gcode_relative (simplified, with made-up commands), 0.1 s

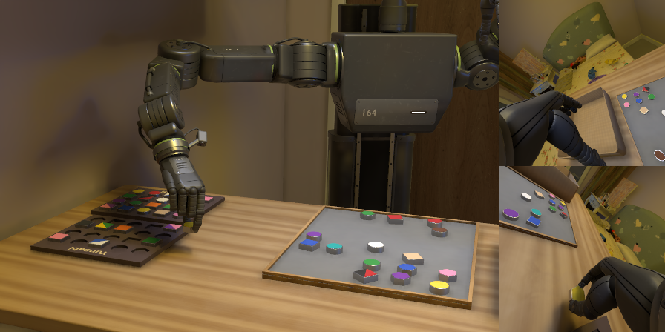R 523 -468 55, -1 1 -100, 90 44 0, 13, tips 12 21 105, 13 57 106, 6 37 56, -8 34 50, -18 34 45. L 510 55 373, 0 0 -100, -100 0 0, 81, tips 13 10 103, 18 -89 104, 3 -90 105, -11 -90 102, -24 -88 86. Base. Camera 1631 -426 415, -97 5 -23, 5 100 1

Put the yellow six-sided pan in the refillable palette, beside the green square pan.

T1 G91 G1 X4.3 Y-17.4 Z-2.5 A0.1 B0.0 C-3.3 S0.0
